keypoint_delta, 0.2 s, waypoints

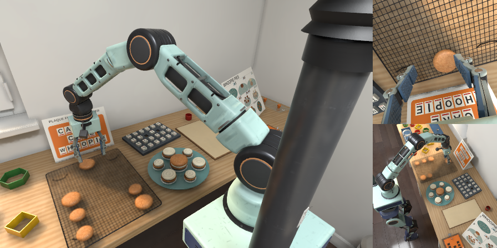R -369 563 707, -7 99 10, -82 0 -57, 78. Base. Camera 647, 2 50 86, 100 -3 0

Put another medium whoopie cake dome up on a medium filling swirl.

R474513503495499505497498501 B500500500
